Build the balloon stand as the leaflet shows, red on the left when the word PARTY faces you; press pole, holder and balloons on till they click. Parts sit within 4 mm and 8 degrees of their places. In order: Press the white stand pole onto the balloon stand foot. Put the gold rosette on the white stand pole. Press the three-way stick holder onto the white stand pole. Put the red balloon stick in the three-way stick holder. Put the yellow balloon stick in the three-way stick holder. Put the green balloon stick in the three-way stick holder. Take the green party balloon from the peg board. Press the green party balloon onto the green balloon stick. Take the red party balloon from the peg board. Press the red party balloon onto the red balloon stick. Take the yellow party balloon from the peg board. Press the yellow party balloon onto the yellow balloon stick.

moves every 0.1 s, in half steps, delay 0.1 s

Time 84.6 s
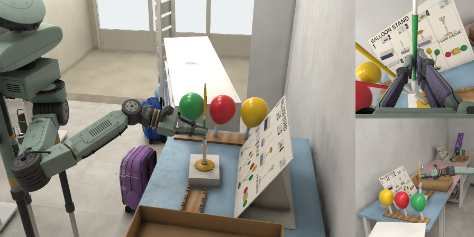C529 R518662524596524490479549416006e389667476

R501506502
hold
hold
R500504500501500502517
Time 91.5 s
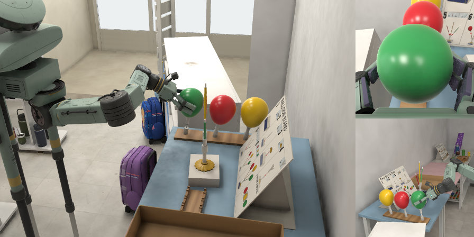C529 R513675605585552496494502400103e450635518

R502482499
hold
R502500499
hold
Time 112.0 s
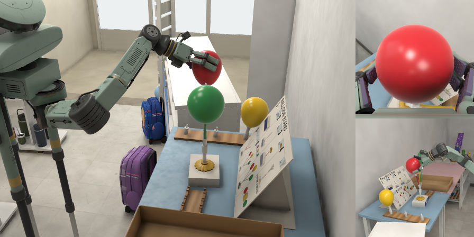C529 R527626574587550504532450419107e432632500

R502502499500500500513
hold
R500500500
hold
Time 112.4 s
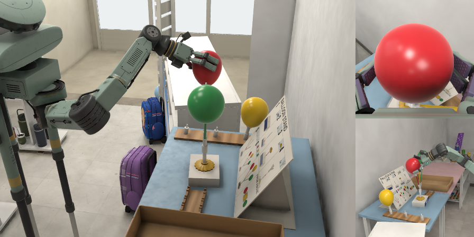C529 R527626574587550504532450419120e432632500

hold
hold
R494498500
R482492498501502502500
R465480498
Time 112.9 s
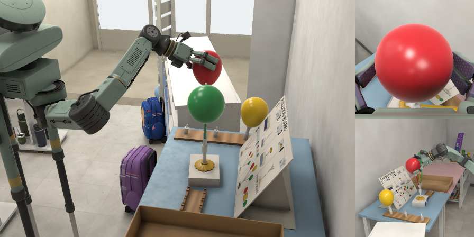C529 R526626574587550504532450419120e431632500

R448470497
R436460499
R434454500
R448448504
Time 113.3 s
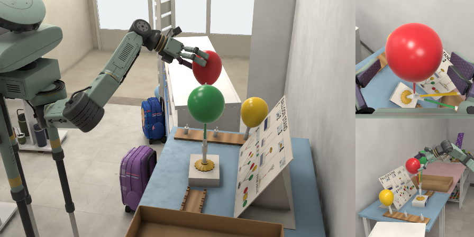C529 R515619574587550503531451419120e426627498

R476444509e512486517
R500448511e533496527
R512466511e530498523
R513480506
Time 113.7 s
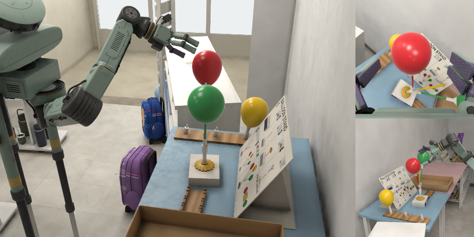C529 R510610575586550503532451419120e428626501

R505490502
hold
hold
R490514501508508499500
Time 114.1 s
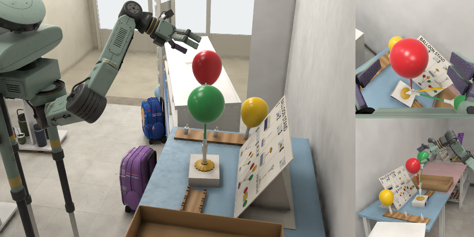C529 R512607576586550503532451419120e430624503

R478532504516516498500
R472560510523524498500
R474582518527528499500
R479600524529530498500
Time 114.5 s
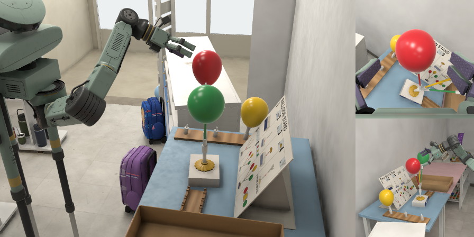C529 R507615577587549498520461410120e429626502

R485602529529530498500e529526511
R497600529527530499500
R515598531525526499500
R537594532523522500500
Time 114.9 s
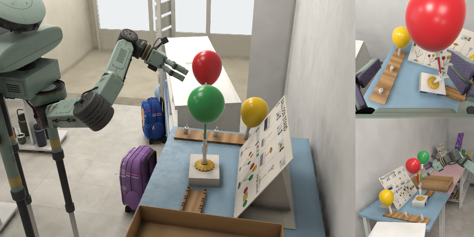C529 R506639584586549489497482402120e437633505

R553584530520520501500
R570572528515516501500
R582564526511512500500
R590554525508508499500
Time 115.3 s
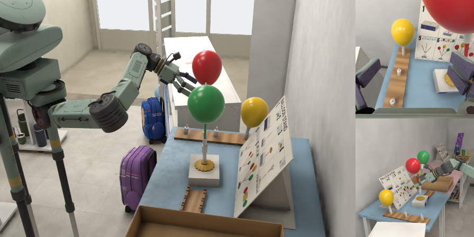C529 R520655590585551484485494401120e447639513

R593544524506506500500
R595538521506504498500
R598536520504502499500
R589530517504502499500
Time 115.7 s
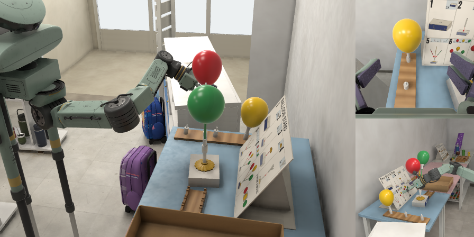C529 R539664594584552483481498402120e455644522

R577522515
R555516510
R536510506502500499500
R518502502
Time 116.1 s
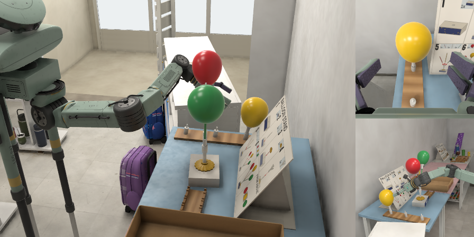C529 R552668597584552482480499402120e459648528

hold
hold
hold
R500500500
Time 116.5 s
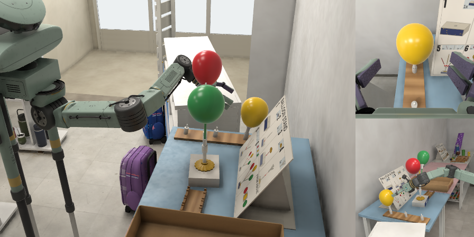C529 R552668597584552483480500402120e459648528

hold
hold
R500498500
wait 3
R516508497
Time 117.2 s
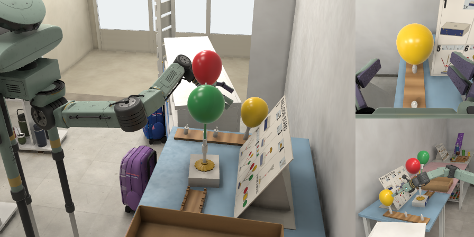C529 R552668597584552483480500402120e459648529

R531518493
R551532488
R565540485
R567542487499502498500
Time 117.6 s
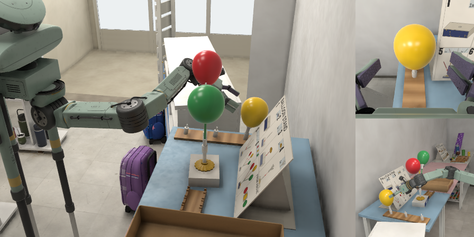C529 R560672595584552482480500402120e460650530

R559536487
R552532490
R549528489
R538524493
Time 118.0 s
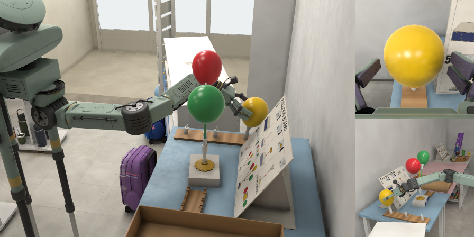C529 R572679593584551481479499402120e463655535

R526520495500498500482
R512508498
hold
hold
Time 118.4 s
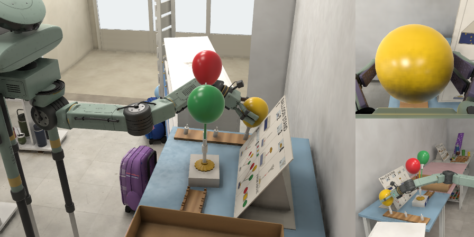C529 R577683592584551482479499402110e464657537

hold
hold
R500500500499500498500
R494496500499500490500
